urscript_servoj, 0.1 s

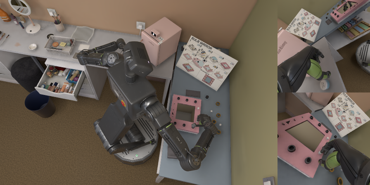R joints -1 74 -22 104 97 -42 -46, 379 -341 65, 1 4 -100, 64 77 4, 22, tips 15 28 124, 23 65 124, 7 65 125, -10 40 66, -21 39 60. L joints -52 49 43 136 79 -64 -28, 252 341 137, 0 0 -100, -78 63 0, 37, tips 15 -12 124, 15 -82 125, 6 -44 74, -9 -41 66, -21 -39 60. Torso joints 443. Base. Camera -281 -530 1441, 27 41 -87, 84 -55 0
servoj([-0.0140, 1.2875, -0.3787, 1.8184, 1.6971, -0.7367, -0.7991]) # right
rq_move(196) # right
set_thumb([0.015, 0.028, 0.124]) # right
set_index([0.023, 0.065, 0.124]) # right
set_middle([0.007, 0.065, 0.125]) # right
set_ring([-0.010, 0.040, 0.066]) # right
set_little([-0.021, 0.039, 0.060]) # right
servoj([-0.8997, 0.8616, 0.7515, 2.3708, 1.3826, -1.1119, -0.4943]) # left
rq_move(158) # left
set_thumb([0.015, -0.012, 0.124]) # left
set_index([0.015, -0.082, 0.125]) # left
set_middle([0.006, -0.044, 0.074]) # left
set_ring([-0.009, -0.041, 0.066]) # left
set_little([-0.021, -0.039, 0.060]) # left
set_torso([0.443])
set_base([0.000, 0.000, 0.0000])

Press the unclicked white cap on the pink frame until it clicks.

servoj([-0.0079, 1.2561, -0.4101, 1.7820, 1.6658, -0.7568, -0.8158]) # right
rq_move(195) # right
set_index([0.024, 0.066, 0.126]) # right
servoj([-0.8958, 0.8676, 0.7480, 2.3734, 1.3787, -1.1127, -0.4840]) # left
set_ring([-0.010, -0.041, 0.066]) # left
set_little([-0.021, -0.039, 0.059]) # left
set_base([0.000, 0.000, -0.0001])
